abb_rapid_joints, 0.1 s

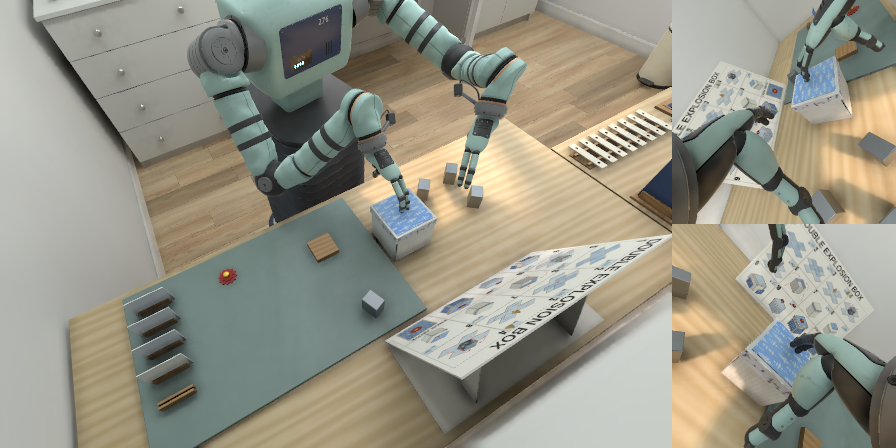R joints 39 12 -30 117 54 -145 107, 477 -80 116, 4 0 -100, 98 -19 4, 81, tips 13 -24 96, 18 103 96, 4 103 98. L joints 59 30 -25 87 94 -100 15, 564 79 159, -1 0 -100, -49 87 1, 81, tips 13 31 89, 18 -110 89, 3 -111 91. Torso joints 239. Base. Camera 850 -494 740, -49 34 -80, 63 77 -7
T_ROB_R: MoveAbsJ [39.4,11.7,-29.9,117.3,53.8,-145.0,106.8], vmax, fine, tool0;
T_ROB_R: g_MoveTo 80.6;
T_ROB_R: Set_thumb [13.0,-23.7,95.6];
T_ROB_R: Set_index [17.9,102.6,95.9];
T_ROB_R: Set_middle [3.5,103.0,97.5];
T_ROB_L: MoveAbsJ [58.9,29.6,-24.9,87.5,93.5,-100.2,14.9], vmax, fine, tool0;
T_ROB_L: g_MoveTo 80.6;
T_ROB_L: Set_thumb [12.8,31.4,89.1];
T_ROB_L: Set_index [18.2,-110.4,89.4];
T_ROB_L: Set_middle [3.3,-110.8,90.6];
Set_torso [239.1];
Set_base [0.0,0.0,0.0];

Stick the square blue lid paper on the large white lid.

T_ROB_R: MoveAbsJ [38.9,12.4,-31.1,117.3,53.4,-143.7,107.2], vmax, fine, tool0;
T_ROB_R: Set_thumb [12.9,-23.8,95.6];
T_ROB_R: Set_index [17.8,102.6,95.9];
T_ROB_R: Set_middle [3.6,103.0,97.4];
T_ROB_L: MoveAbsJ [58.9,29.7,-24.9,87.6,93.5,-100.2,15.0], vmax, fine, tool0;
T_ROB_L: g_MoveTo 80.5;
T_ROB_L: Set_thumb [12.8,31.5,89.0];
T_ROB_L: Set_index [18.1,-110.4,89.4];
T_ROB_L: Set_middle [3.3,-110.8,90.5];
